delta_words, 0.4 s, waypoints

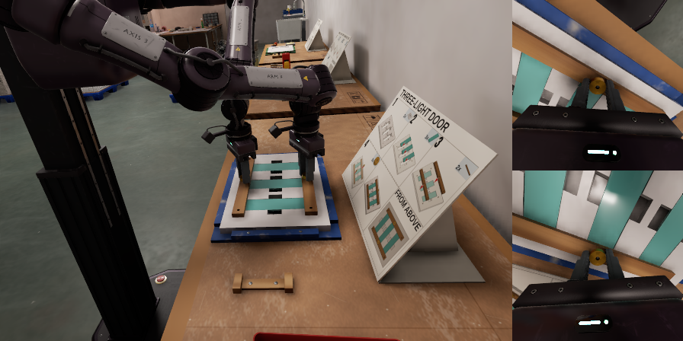R 102 443 800, -1 100 0, -38 0 93, 27. L -75 443 814, 0 100 0, -38 0 93, 27. Base. Camera 489, -4 46 88, 100 9 0

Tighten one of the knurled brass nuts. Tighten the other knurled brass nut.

R right 1 down 1 away 1 cw 1 open 10 L right 0 cw 1 open 10 B500500500
